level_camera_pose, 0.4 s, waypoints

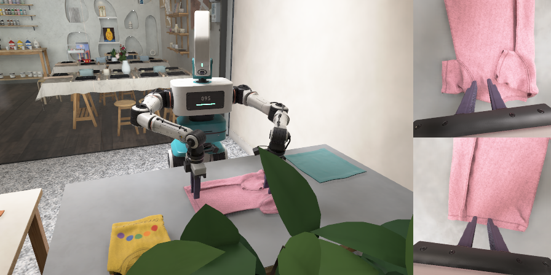R -46 655 967, -3 100 9, 32 10 -94, 29. L 271 652 999, -4 99 11, -32 -12 94, 28. Base. Camera 1478, 0 38 92, 100 0 0
R489664492497600509532510406029 L568663500496599511468488594028 B500500500

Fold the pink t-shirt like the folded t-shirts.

R492659486499600503532503405029 L570659496499600504468496595028
